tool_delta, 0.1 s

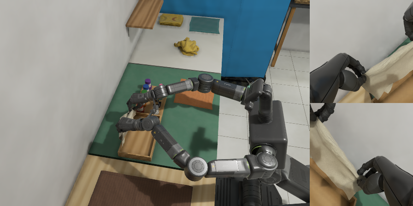R -150 1204 1146, -40 91 8, -92 -40 -3, 0, tips 15 44 122, 25 53 124, 1 53 125, -11 43 56, -22 41 51. L -189 1165 950, -40 91 8, 85 40 -36, 0, tips 17 -43 122, 23 -55 125, 6 -53 124, -10 -43 56, -22 -42 51. Base. Camera 1327, -1 71 71, 100 1 0

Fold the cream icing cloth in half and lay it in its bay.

R501495524499499501500t504524487i495487494m504486492r500500500l500500500 L500502522501500500500t502475487i497514494m499511494r500500500l500500500 B500500500
